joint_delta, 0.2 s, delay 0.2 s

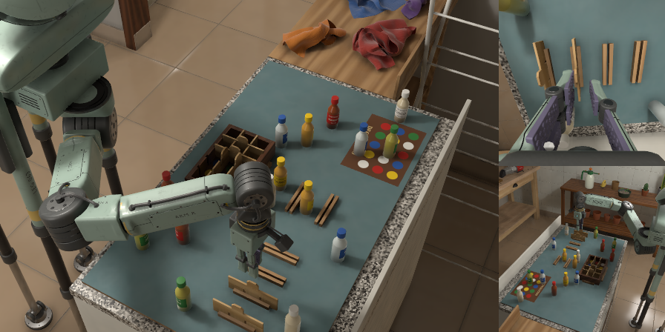R joints 61 103 -75 92 105 -104 -140, 729 -118 134, -1 0 -100, 9 100 0, 20. Torso joints 614. Base. Camera 1096 -781 1273, -33 58 -74, 87 49 0

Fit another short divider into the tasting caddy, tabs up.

R503484490500478510440500 B500500500
